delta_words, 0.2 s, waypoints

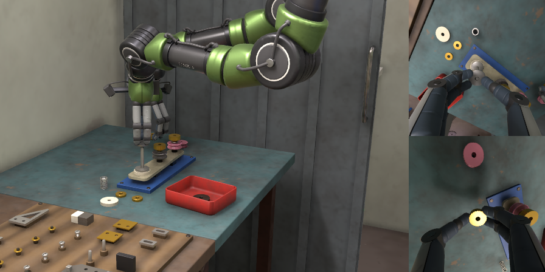R -130 502 1603, 13 99 -11, 76 -17 -62, 19, tips 0 -19 144, 12 17 144, -12 18 145. L -139 437 1379, 0 100 0, -14 0 99, 15, tips 0 16 145, 12 -15 147, -12 -16 147. Base. Camera 560, 1 30 95, 100 -2 0

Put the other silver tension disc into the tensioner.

R right 0 close 15t500526488i500479490m500477489 L down 28 close 15t500470483i500526487m500525488 B500500500
